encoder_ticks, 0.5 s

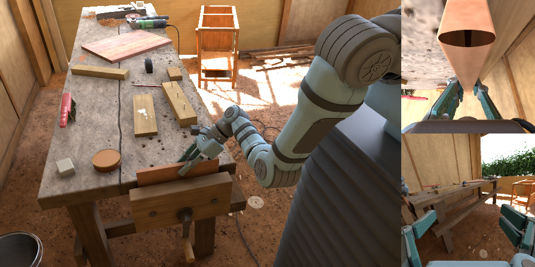R joints -15 34 67 -32 59 -121, 354 -296 872, 76 64 -7, 63 -77 -11, 120. L joints 5 11 87 -35 -91 -92, 333 438 816, 0 71 -70, -100 1 0, 16. Torso joints 412. Camera -324 556 1449, 77 -21 -60, -26 -97 0
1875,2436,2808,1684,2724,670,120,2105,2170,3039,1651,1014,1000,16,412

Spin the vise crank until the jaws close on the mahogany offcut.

1874,2436,2808,1685,2723,670,120,2104,2170,3037,1656,1016,1002,40,411
